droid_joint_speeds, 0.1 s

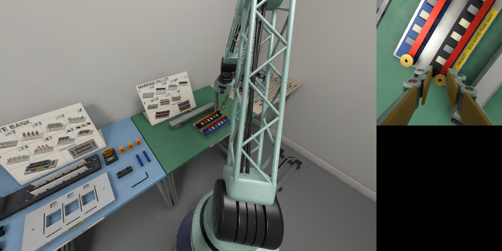R joints 44 39 109 0 31 20, 558 -509 72, 0 0 -100, 90 44 0, 30. Torso joints 146. Camera 45 163 717, 56 -41 -71, -59 -81 0

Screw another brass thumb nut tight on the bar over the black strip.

[0.01, 0.08, -0.19, 0.00, 0.11, -0.02, 0.83, 0.000]
